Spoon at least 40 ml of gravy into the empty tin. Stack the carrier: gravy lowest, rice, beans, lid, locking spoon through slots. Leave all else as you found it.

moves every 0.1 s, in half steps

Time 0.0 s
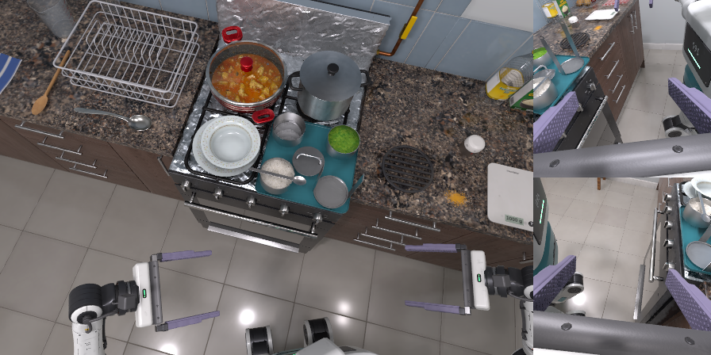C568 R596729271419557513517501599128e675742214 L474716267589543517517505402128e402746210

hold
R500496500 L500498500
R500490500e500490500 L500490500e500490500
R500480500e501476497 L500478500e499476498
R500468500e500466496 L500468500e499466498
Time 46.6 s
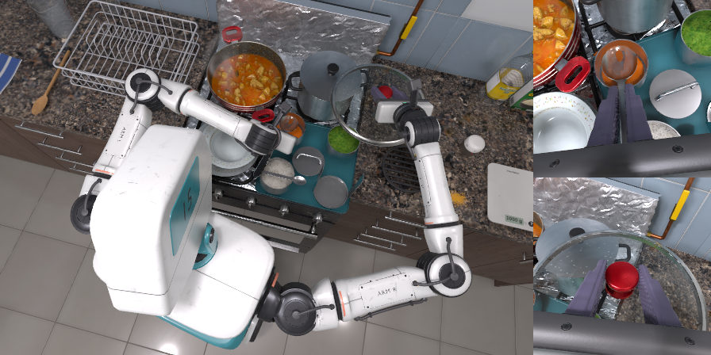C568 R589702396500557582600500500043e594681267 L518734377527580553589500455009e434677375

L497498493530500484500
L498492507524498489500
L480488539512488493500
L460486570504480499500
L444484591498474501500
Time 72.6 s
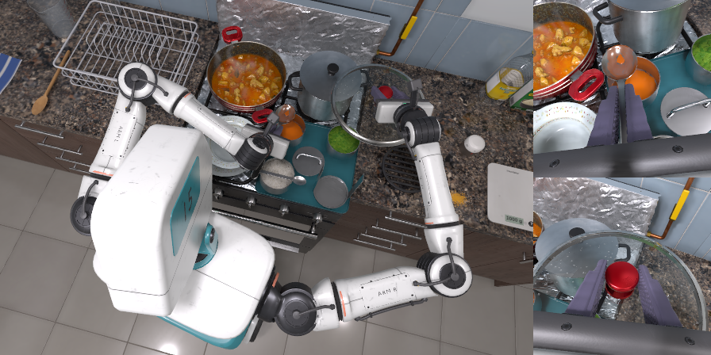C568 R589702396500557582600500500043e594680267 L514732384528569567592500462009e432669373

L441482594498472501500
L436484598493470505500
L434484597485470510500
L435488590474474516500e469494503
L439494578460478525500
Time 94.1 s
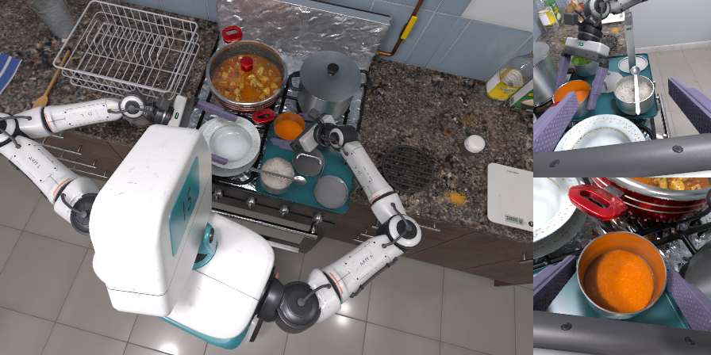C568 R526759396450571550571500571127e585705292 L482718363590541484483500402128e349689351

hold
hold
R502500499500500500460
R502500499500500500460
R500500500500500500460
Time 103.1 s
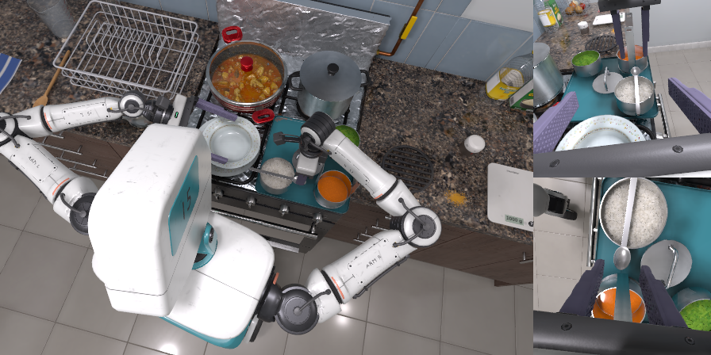C568 R533737345500600500526500597050e585682292 L482718364590541484483500402128e349688351

hold
hold
hold
R500504500
hold
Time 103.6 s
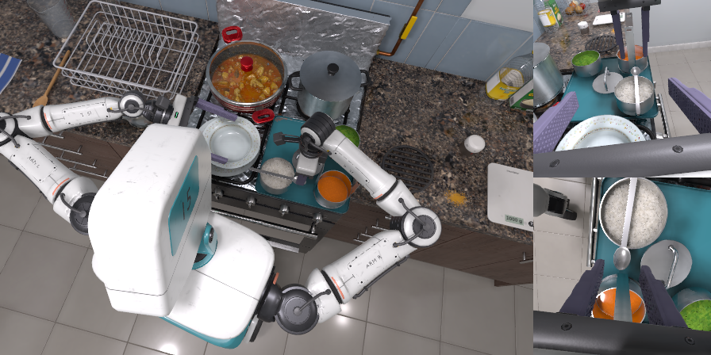C568 R533738345500600500526500597050e585683292 L482718364590541484483500402128e349688351

hold
hold
R500516500
R502534499
R502552499
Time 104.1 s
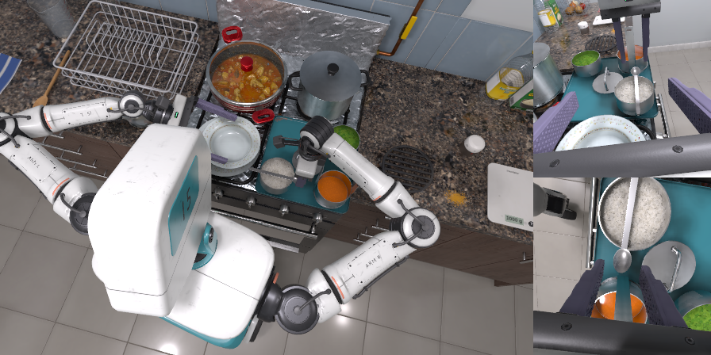C568 R534743345500600500526500597050e585684292 L482718364590541484483500402128e349688351

R500560500
R500552500
R500536500
R500518500
hold
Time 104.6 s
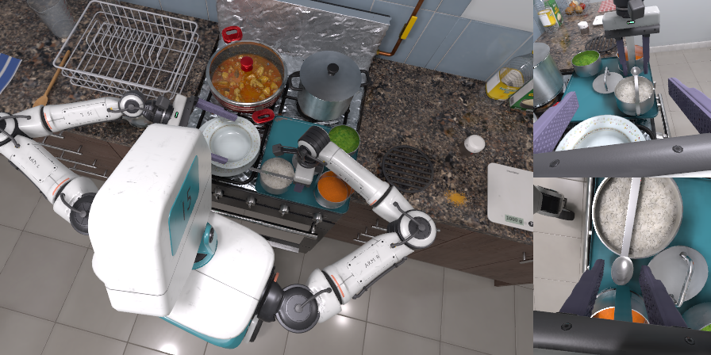C568 R534753345500600500526500597050e586690291 L482718364590541484483500402128e349688351

R500500500
R500500500500500500460
R500500500500500500460
R500500500500500500460
hold
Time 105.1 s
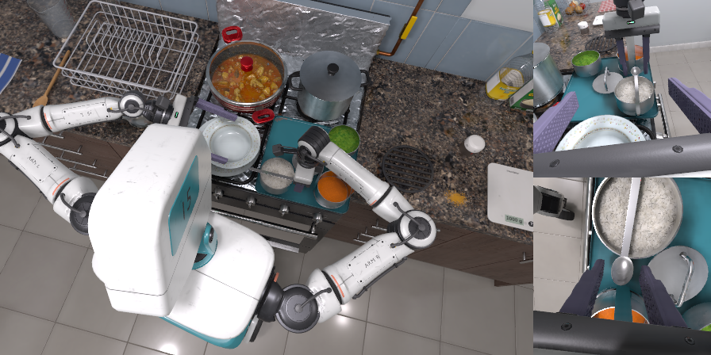C568 R534753345500600500526500597045e586690291 L482718364590541484483500402128e349688351

hold
R500500500500500500466
hold
hold
R500484500
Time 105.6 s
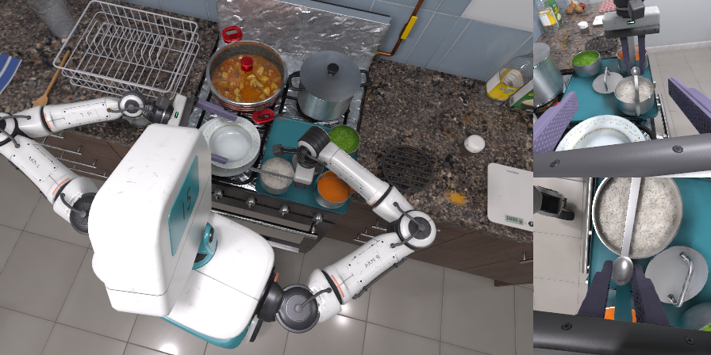C568 R534753345500600500526500597027e586690291 L482718364590541484483500402128e349688351

R500462500
R498438501e496464501
R498420501
R500406500
R504402499 L500500500
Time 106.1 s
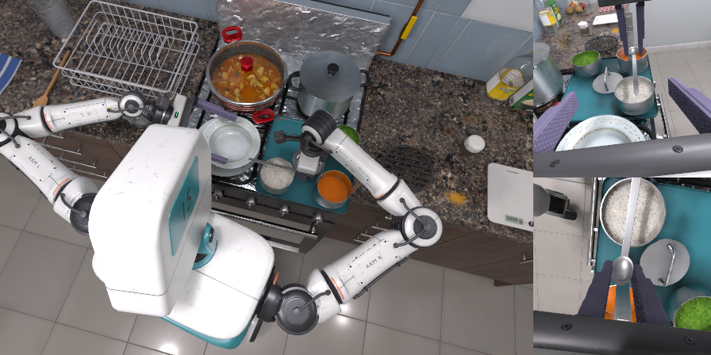C568 R534732345500600500526500597027e585681292 L482718364590541484483500402128e349689351

R514404497e493436488
R530412493e498428471
R561442486e512452451
R590476477e528492438
R604494474e532514437
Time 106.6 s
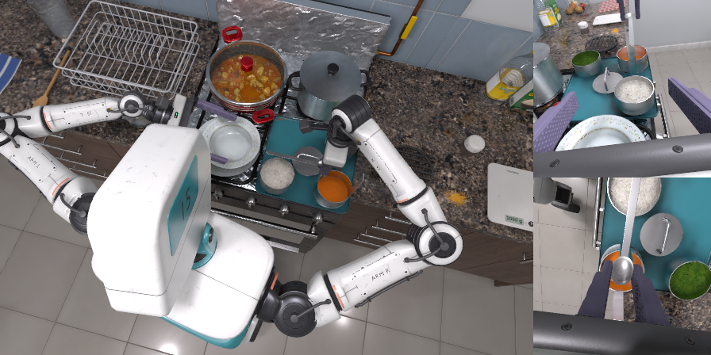C568 R549716341500600500526500597027e587669282 L482718364590541484483500402128e349688351

R605500474e527516441 L504502499
R604502474e520504439 L513508495501498504500
R604500474e517502442 L527516492501498508500
R604500476e514508452 L542524487502498512500
R604500476 L551530483503498514500
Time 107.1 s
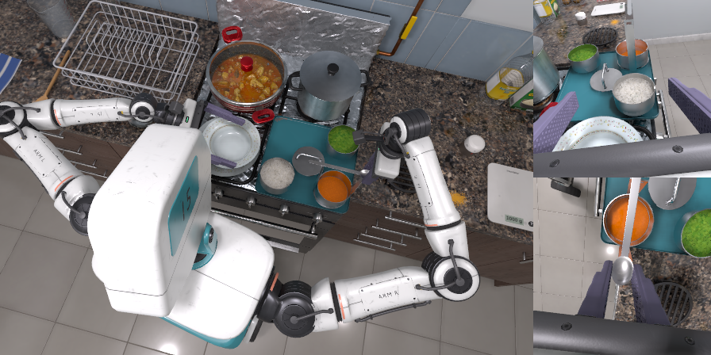C568 R578717335499600500526500597027e593672266 L489722361587547486484500401128e355685357

R604500474 L555532482502498516500
R604500474 L553532482502498516500
R604500474 L553532482503498514500
R602500475 L553532482503498514500e591428532
R602500475 L553532482502496516500e601424524
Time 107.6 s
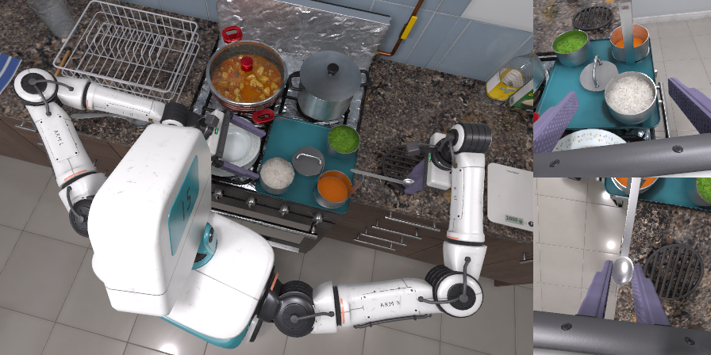C568 R606716328499600500526500597027e595676258 L504731356580559488485500401128e376670369

R602504475 L553532482502496516500e599448521
R590520479 L553532482502496516500e593476521
R571536484 L552530485501496515500e589488516
R540542492 L545526488502498512500e576490510
R512538498 L534520489501498508500e557492504
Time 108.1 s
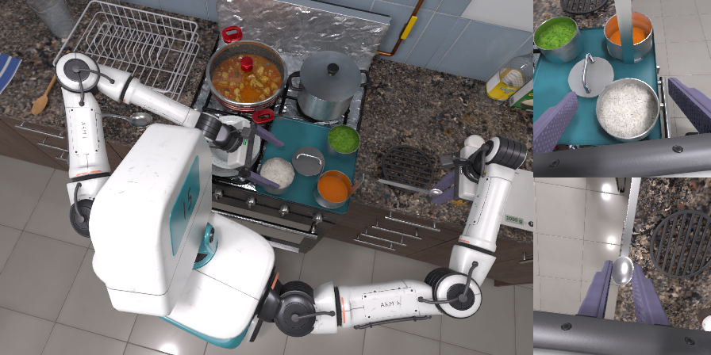C568 R624724323500600500526500597027e595678258 L518739352571570491488500401128e401662373

R498522501 L517510494500498504500e530496501
L504502499501500502500
hold
hold
hold
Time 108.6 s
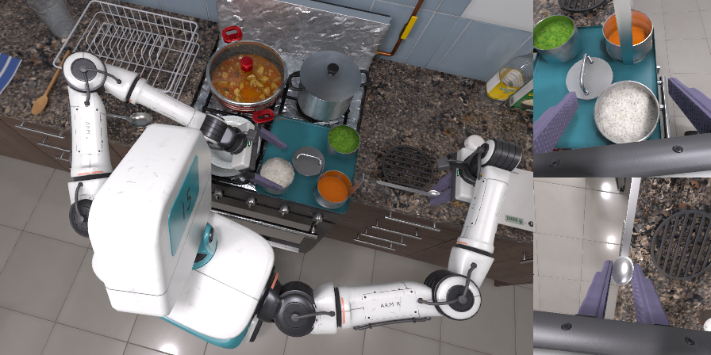C568 R624726323500600500526500597027e596679257 L519740352570571491488500401128e405661374

hold
L498502501
L498506501
hold
hold
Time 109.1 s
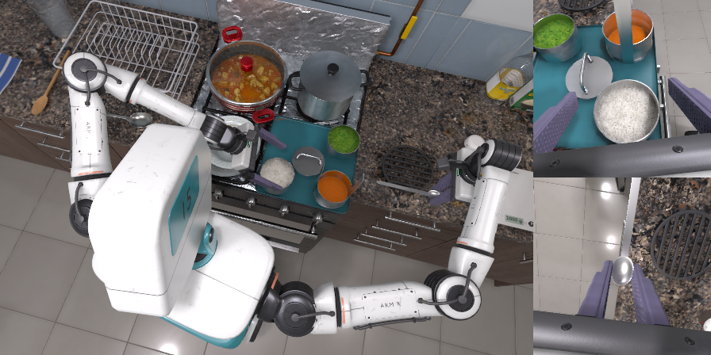C568 R624726324500600500526500597027e596679257 L519740352570571491488500401128e405662374

hold
L500518500
L500538500
L500562500
L498576501
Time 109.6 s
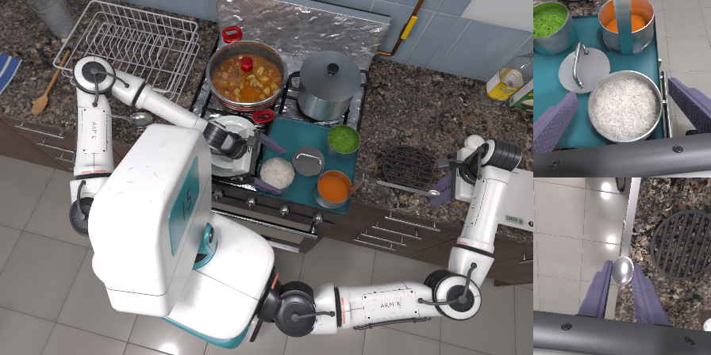C568 R624726323500600500526500597027e596679257 L519751351570571491488500401128e406668376

L497568499
L500546500e504544511
L500522500e501520504
Le501506502
L500500500
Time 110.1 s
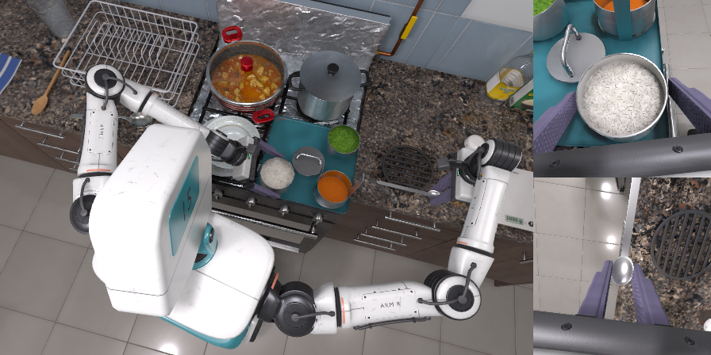C568 R624726324500600500526500597027e596679257 L519759351570571491488500401128e407679379

L500500500500500500460
L500500500500500500460
L500500500500500500460
hold
R500500500 L500500500500500500460
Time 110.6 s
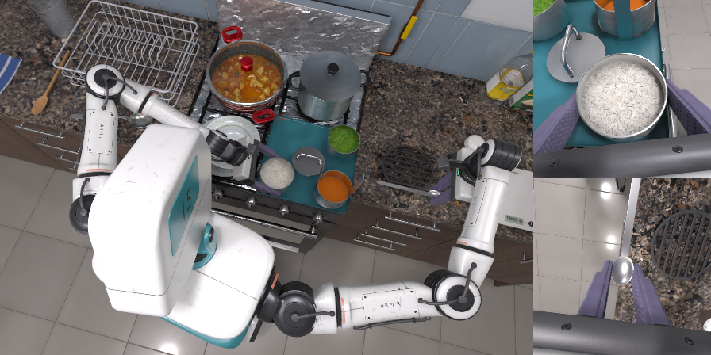C568 R624726323500600500526500597027e596679257 L519759352570571492488500401109e407679379

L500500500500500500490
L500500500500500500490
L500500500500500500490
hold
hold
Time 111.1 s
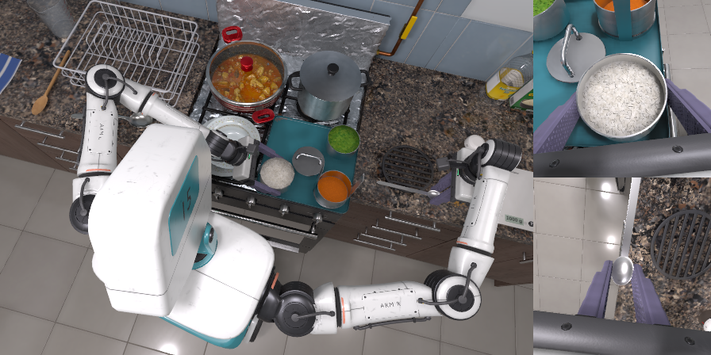C568 R624726323500600500526500597027e596679257 L519759352570571492488500401109e407679379

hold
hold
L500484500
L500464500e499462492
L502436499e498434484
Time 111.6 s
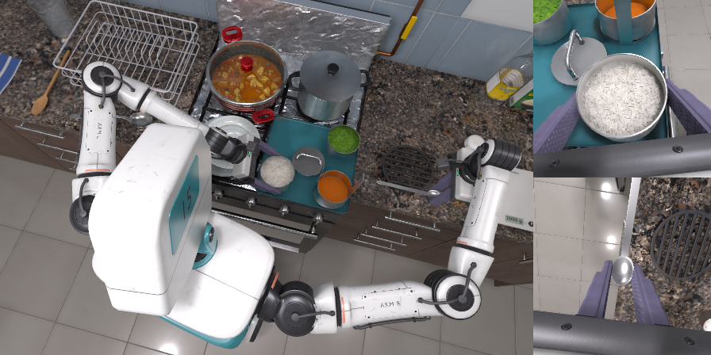C568 R624726324500600500526500597027e596679257 L519754352570571491488500401110e407675378

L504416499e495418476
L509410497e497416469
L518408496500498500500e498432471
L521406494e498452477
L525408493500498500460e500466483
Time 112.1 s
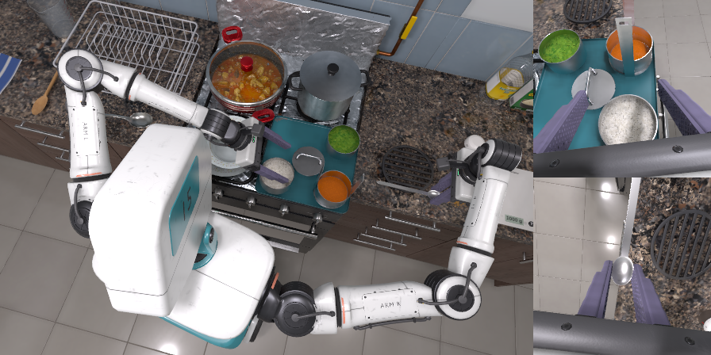C568 R624726324500600500526500597027e596679257 L522729351570571492489500401099e406656371

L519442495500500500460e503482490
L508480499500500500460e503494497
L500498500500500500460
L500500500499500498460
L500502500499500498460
